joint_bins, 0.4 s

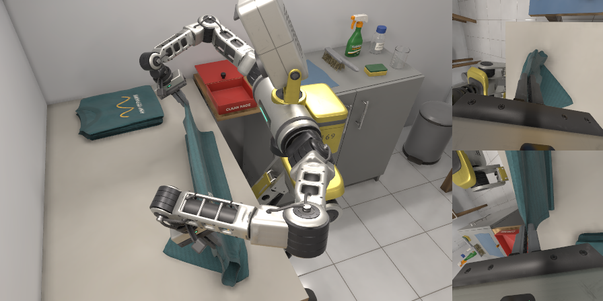R joints 120 60 -117 105 -57 107 -46, 328 -295 967, -47 0 -88, 88 -1 -47, 4. L joints 128 61 -128 102 122 -106 -55, 332 329 966, -47 0 -88, 88 -1 -47, 4. Torso joints 339. Base. Camera 407 828 1748, -15 -72 -68, -98 21 -1

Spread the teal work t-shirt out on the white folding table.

128 128 128 128 128 128 128 15 128 128 128 128 128 128 128 14 128 128 128 128
